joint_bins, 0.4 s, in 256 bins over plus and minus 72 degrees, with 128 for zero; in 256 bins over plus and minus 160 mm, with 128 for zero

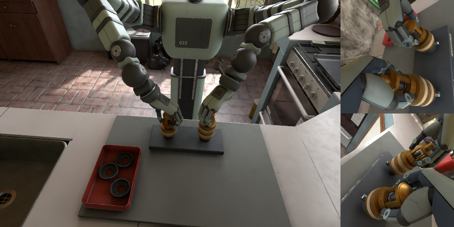R joints 127 26 38 98 10 -32 -85, 501 -69 108, 0 0 -100, 12 99 0, 35, tips 11 16 104, 18 64 105, 3 64 105, -11 60 102. L joints 124 34 62 111 41 -2 -55, 499 63 135, 0 1 -100, -70 71 1, 34, tips 14 -18 104, 18 -65 105, 3 -65 106, -10 -59 102. Torso joints 781. Base. Camera 994 -28 610, -73 -5 -69, -8 100 1

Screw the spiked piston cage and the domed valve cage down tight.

138 122 135 156 159 189 213 65 129 130 127 127 126 128 129 126 128 128 127 128 124 114 115 90 111 57 49 62 127 128 128 128 128 128 128 128 128 128 128 128 128 128 128 128
